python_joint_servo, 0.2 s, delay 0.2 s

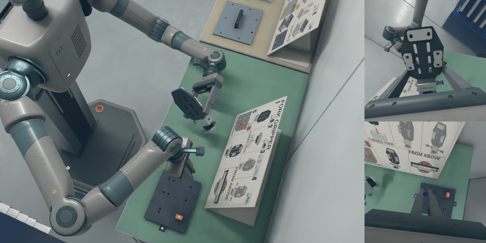R joints 79 43 -76 109 -110 90 60, 651 -216 167, 28 3 -96, 7 -100 -1, 13. L joints 25 23 -23 91 -65 68 -122, 584 28 135, 0 -100 0, -66 0 -75, 105. Torso joints 760. Base. Camera 770 -591 1415, -16 40 -90, 94 35 -1
right.servo_j([1.385, 0.755, -1.333, 1.906, -1.916, 1.566, 1.046])
right.gripper.move(0.013)
left.servo_j([0.435, 0.408, -0.403, 1.590, -1.138, 1.190, -2.135])
left.gripper.move(0.105)
torso.move(0.760)
base.move(0.000, 0.000, 0.000)

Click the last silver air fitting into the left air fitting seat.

right.servo_j([1.492, 0.551, -1.296, 1.844, -1.790, 1.687, 1.086])
right.gripper.move(0.000)
left.servo_j([0.417, 0.363, -0.339, 1.589, -1.186, 1.244, -2.622])
left.gripper.move(0.095)
